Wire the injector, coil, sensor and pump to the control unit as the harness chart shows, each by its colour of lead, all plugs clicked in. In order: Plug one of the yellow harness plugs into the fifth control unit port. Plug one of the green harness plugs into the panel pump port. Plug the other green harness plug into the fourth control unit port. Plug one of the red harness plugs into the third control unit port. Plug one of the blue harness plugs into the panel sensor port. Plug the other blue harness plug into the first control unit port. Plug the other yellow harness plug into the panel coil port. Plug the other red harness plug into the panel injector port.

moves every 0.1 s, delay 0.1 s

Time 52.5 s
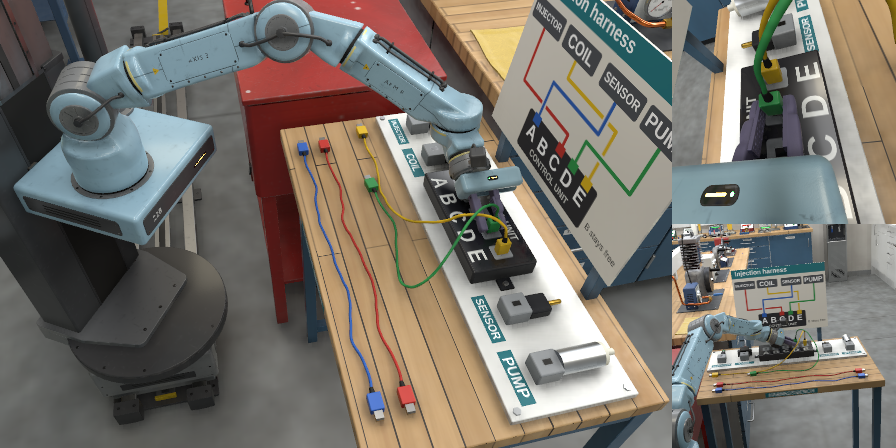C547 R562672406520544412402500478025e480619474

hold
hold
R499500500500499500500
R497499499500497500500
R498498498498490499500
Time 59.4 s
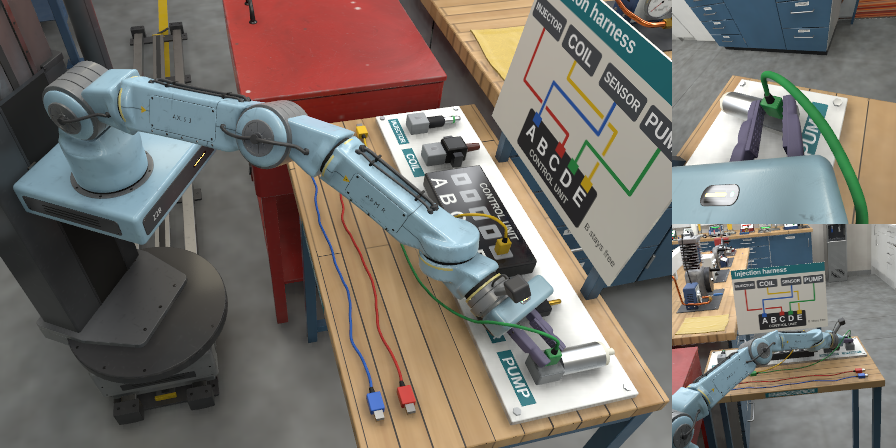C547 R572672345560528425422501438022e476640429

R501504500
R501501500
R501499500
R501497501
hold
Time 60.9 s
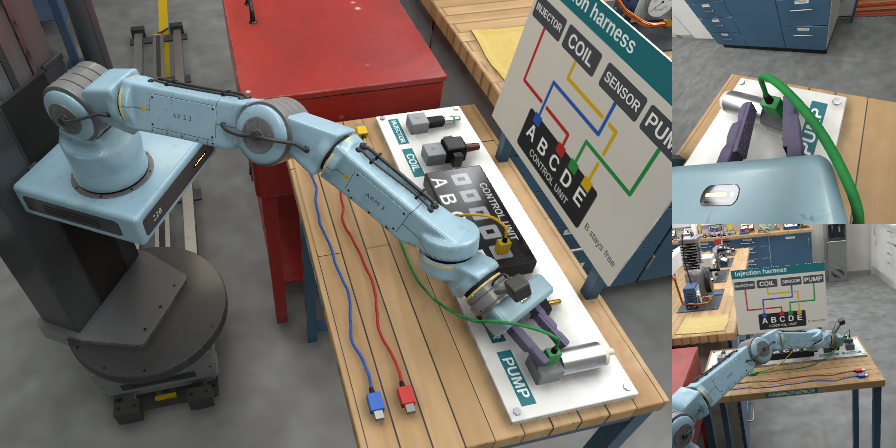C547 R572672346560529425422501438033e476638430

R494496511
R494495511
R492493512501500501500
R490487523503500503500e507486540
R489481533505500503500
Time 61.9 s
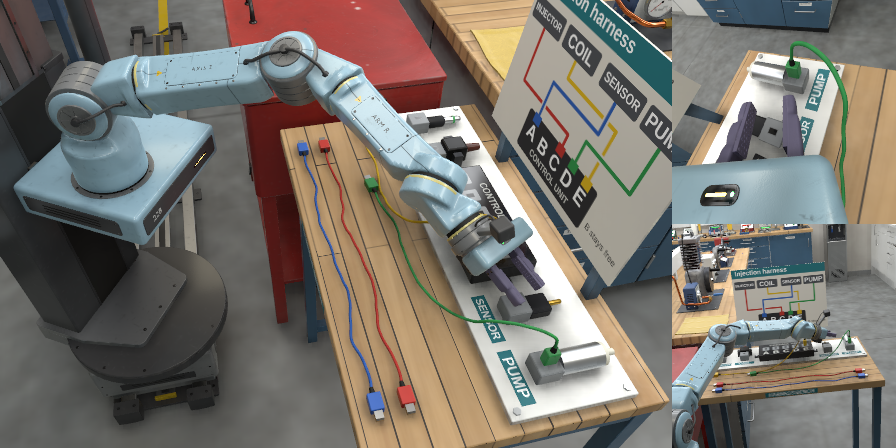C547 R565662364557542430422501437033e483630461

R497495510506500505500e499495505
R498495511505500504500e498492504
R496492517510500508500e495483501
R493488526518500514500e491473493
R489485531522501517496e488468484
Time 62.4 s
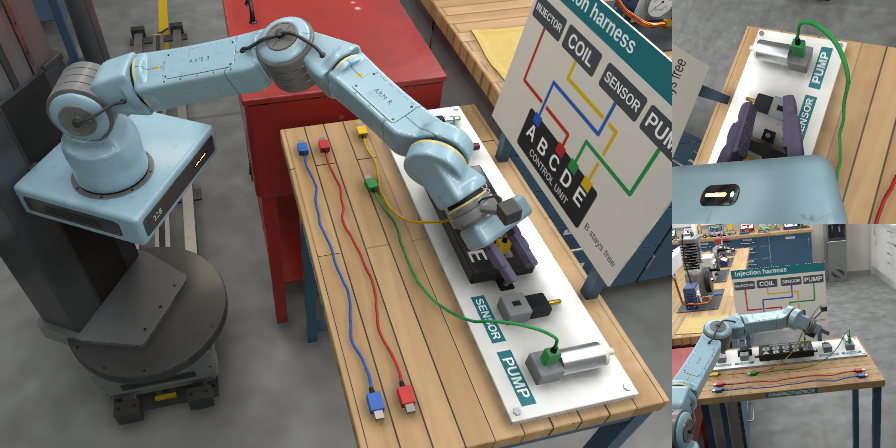C547 R563658372551560438422501437033e482625464

R485484535522501518500e486468482
R480483539523501517500e485469483
R472486544524503516500e485471490
R465490548525505516500
R463494551527506517500
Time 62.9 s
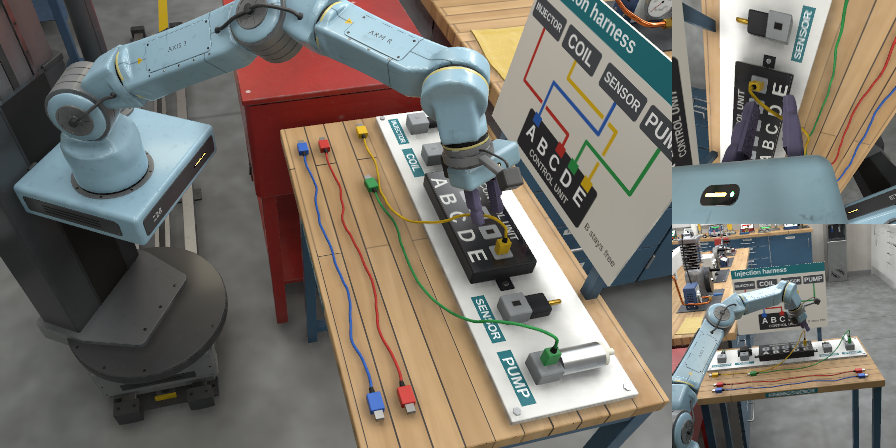C547 R551650394524592471419503441029e474608458

R461499551530507518500
R462507549531507518500
R464513548531507518500
R467522545529507517500
R470530541527507515500
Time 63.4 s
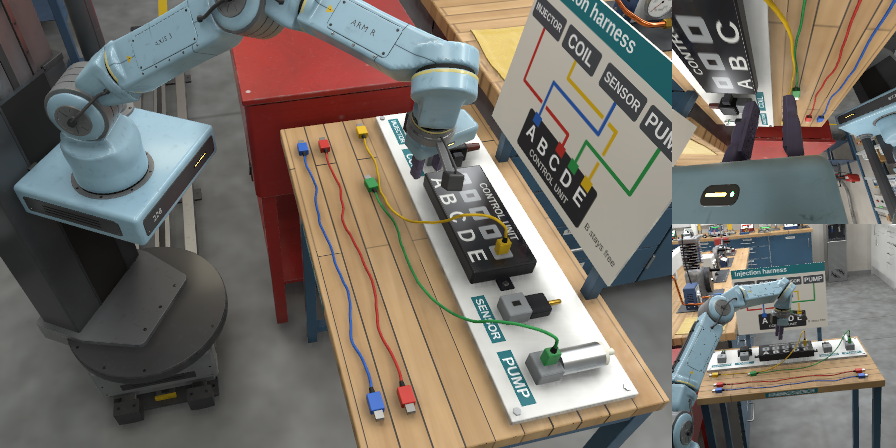C547 R531653421492597522411503454029e468598456

R475535536521505512500
R479537530515503508500
R484536523509502505500
R487532517505501503500
R491524511503501501500
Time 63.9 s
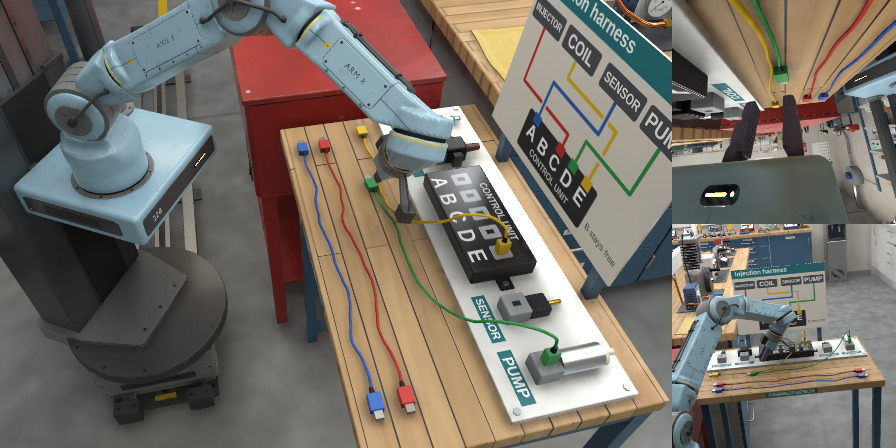C547 R519671437478584550408500461029e469598457

R495514506
R498506503
hold
hold
hold
hold
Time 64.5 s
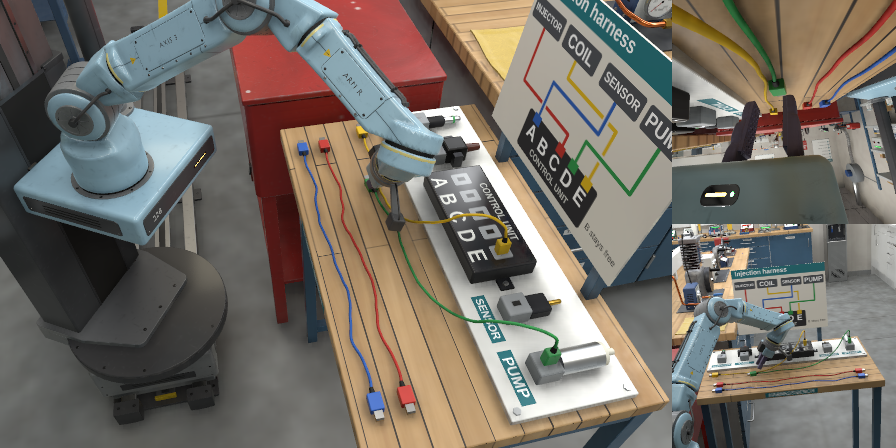C547 R517677440479583551408500461029e470599460

R497501504500501500496
R494503509
R493505512500502500500
R494507512
R495509508500502500500
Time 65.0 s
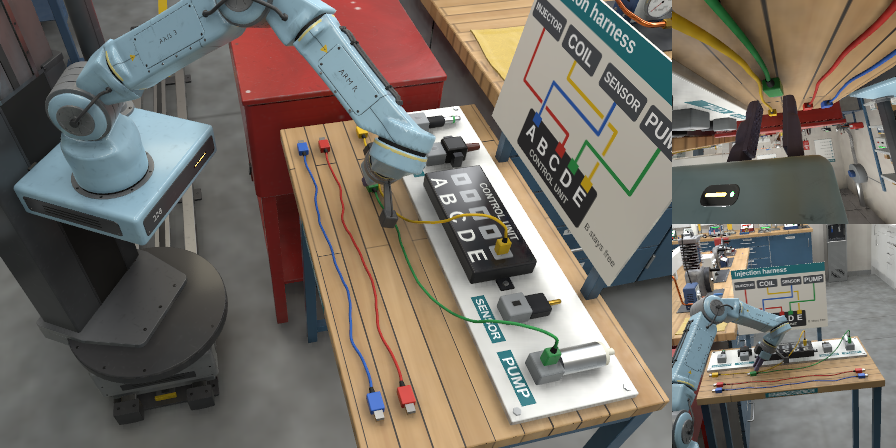C547 R514679443480583552407500464025e469598463

R498511503
R500509501
R500505501
hold
R500501500
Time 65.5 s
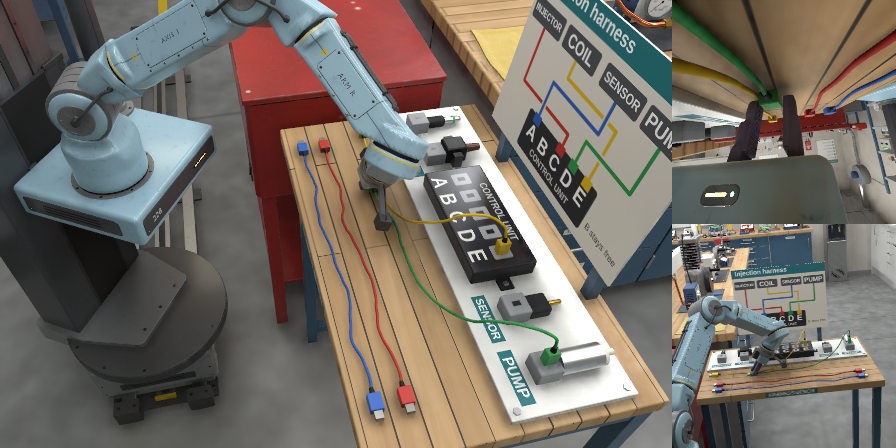C547 R513683445480583552406500465025e469599465

R500501500500500500475
hold
hold
hold
hold
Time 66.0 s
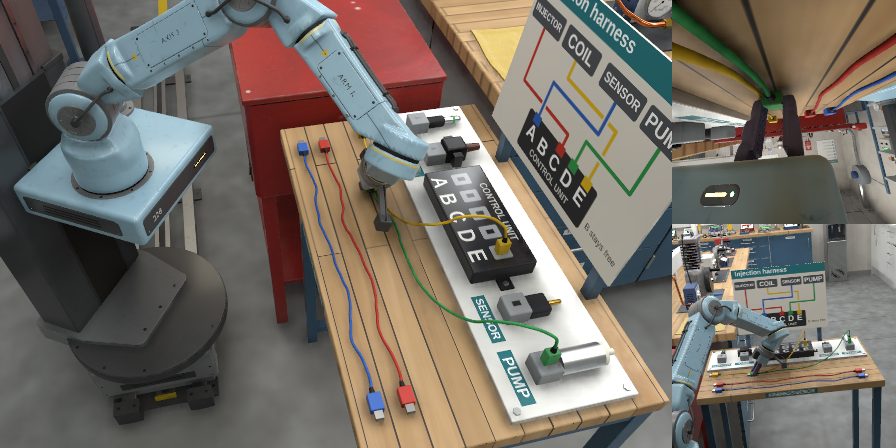C547 R513683445480583552406500465019e470599465

hold
R500496500
R500492500
R500487500
R500484500
R500486500
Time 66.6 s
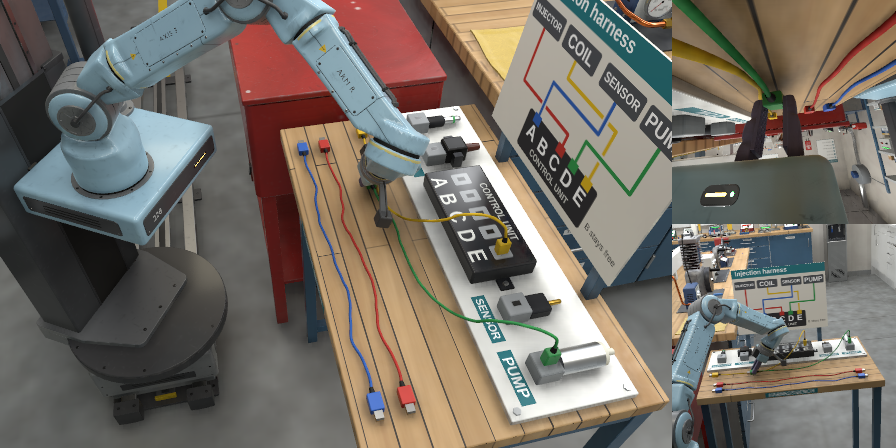C547 R513680445481583552406500465019e468597465

R500491500
R500495500
hold
hold
hold
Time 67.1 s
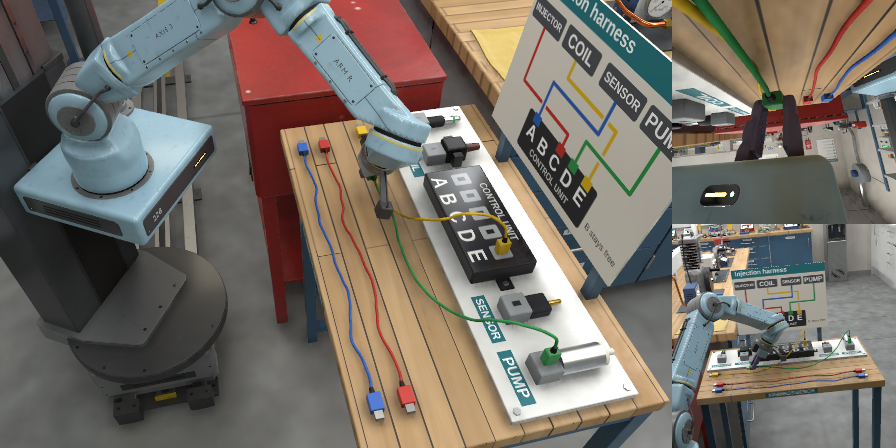C547 R513675445480583552406500465019e467595464

hold
R500496500
R500490499498500499500
R502477498492500497500
R505466496485501496500
R511461492477501493500
R519460487470501491500
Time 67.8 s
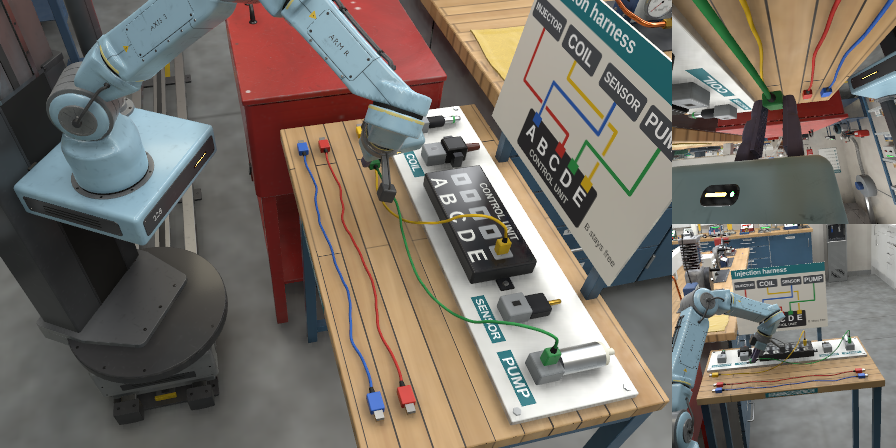C547 R514666444484589542406499466019e463589469

R528464484466502490500
R535470480464502489500
R541476477464501489500
R544481476465501489500
R548488475466501489500
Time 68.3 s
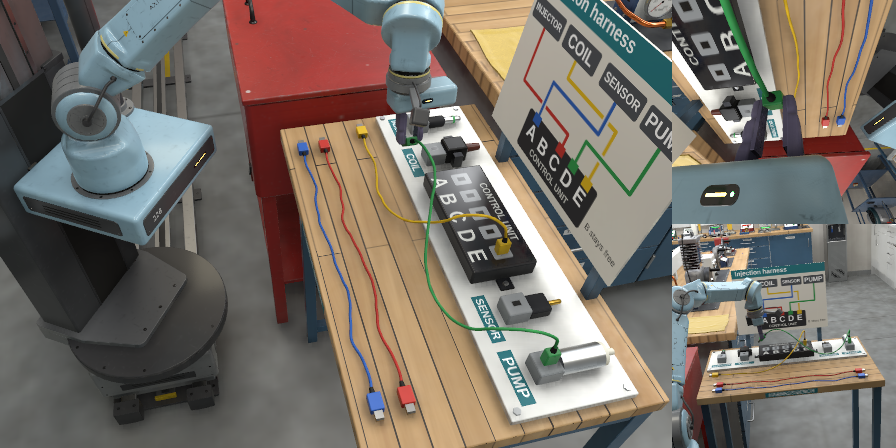C547 R530648434503598482405497470019e461589487

R551495475466501489500
R548504476469501490500
R542512478472501491500
R527522483479501494500
R512531488486500496500
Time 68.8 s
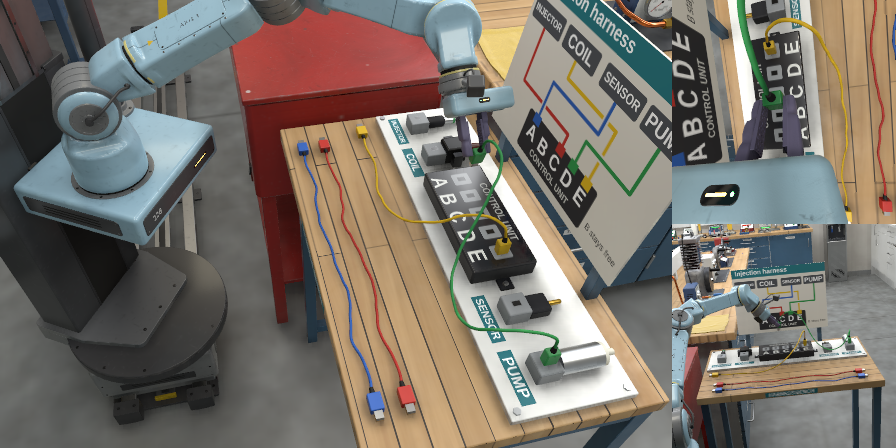C547 R555646420518570431403498474019e474614495

R502535492491500497500
R497535495494500498500
R496526497496500499500
R497515498
R498507498
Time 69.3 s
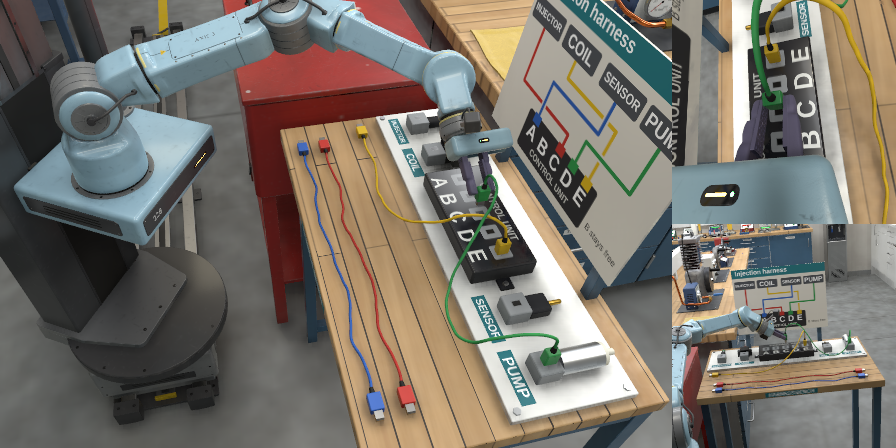C547 R557662416521556420403499475019e478630502

R499502500500500500500
hold
hold
hold
R502501496499500500500
R505502491
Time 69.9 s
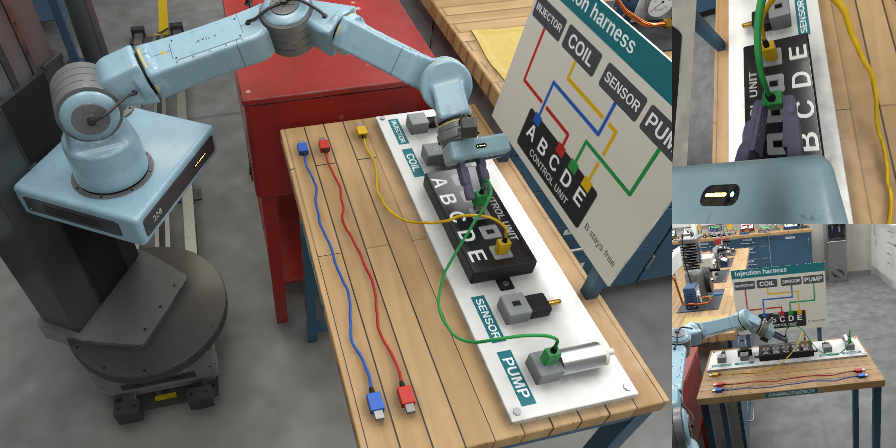C547 R557664416521556419403499475019e478631503

R508504485499501499500
R509505481498501499500
R508505484498501499500
R506505489
R503506495
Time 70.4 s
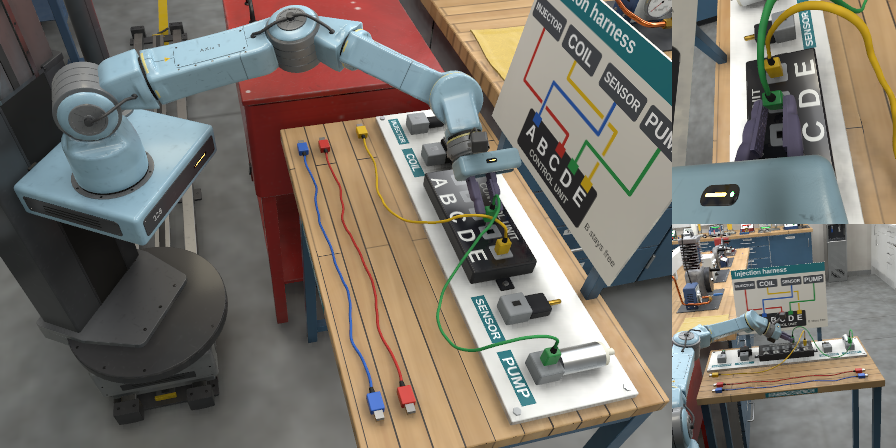C547 R561666409520553418403499476019e481636495

R501507499
R500508500
R500509500
R500510500
R500513500
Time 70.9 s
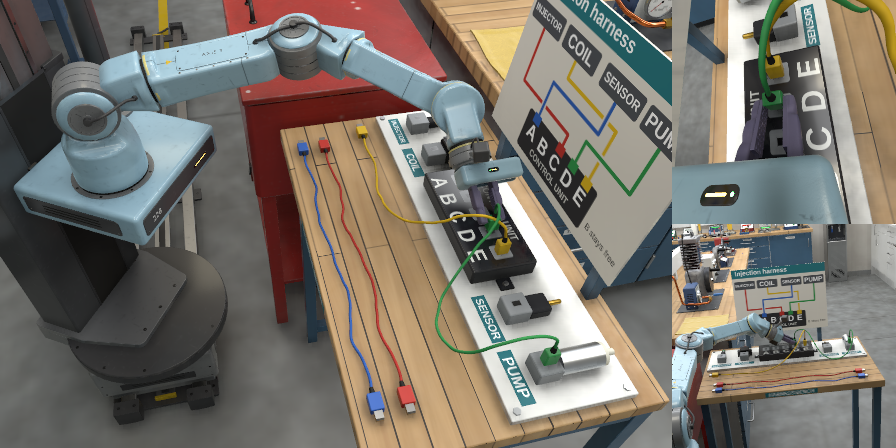C547 R562669407520553417403500476019e482638494

R500512500
R500511500
R500509500
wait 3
R500505500
R500501500
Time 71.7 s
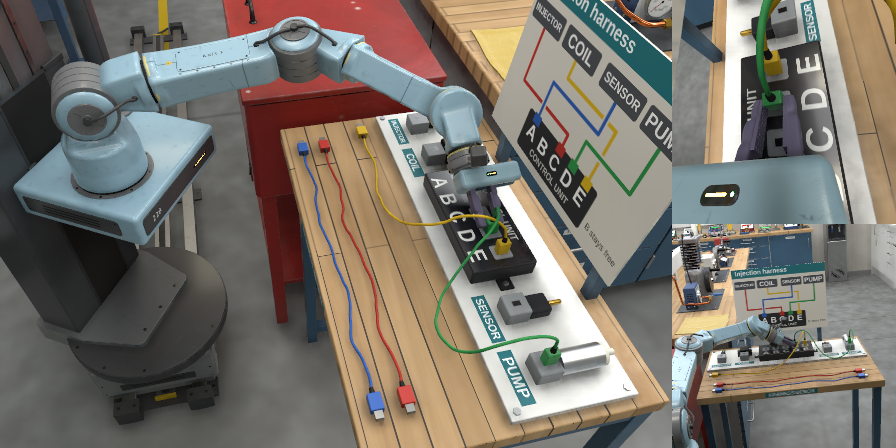C547 R562671407521552417403501476019e482640494

R500499500
R500497500
hold
hold
R500498500
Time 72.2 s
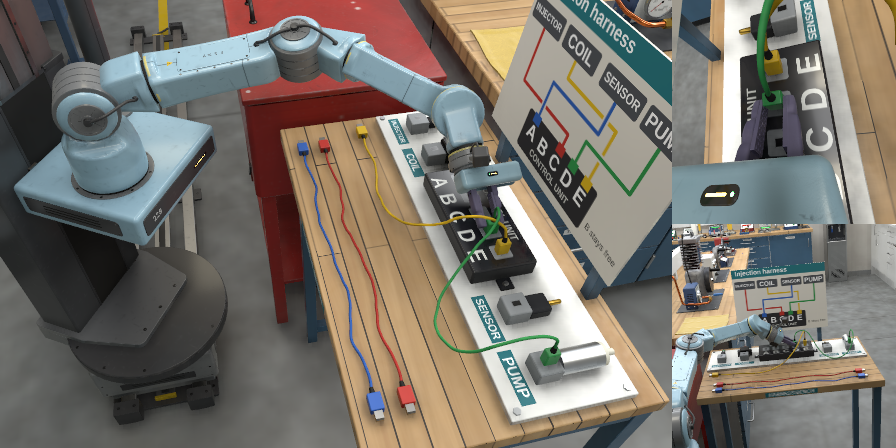C547 R562671407520553418403499476019e482639493

R500500500499500499515
R500500500499500499510
hold
hold
R500501501
